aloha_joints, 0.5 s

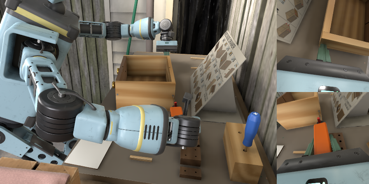R joints 101 79 -84 80 154 -67 81, 515 -418 90, 25 85 -46, 96 -26 6, 42. L joints 108 17 -63 50 101 -89 106, 645 84 105, -15 -59 -80, -97 26 0, 0. Torso joints 345. Base. Camera 242 -1042 551, 19 87 -46, 98 -22 0
[1.888, 0.302, -1.097, 0.879, 1.770, -1.558, 1.843, 0.00, 1.760, 1.372, -1.467, 1.397, 2.691, -1.177, 1.415, 0.38, 0.345, 0.000, 0.000, 0.000]

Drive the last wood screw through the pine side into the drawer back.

[1.879, 0.290, -1.092, 0.889, 1.783, -1.547, 1.847, 0.00, 1.757, 1.357, -1.466, 1.417, 2.702, -1.159, 1.433, 0.29, 0.345, 0.000, 0.000, 0.000]
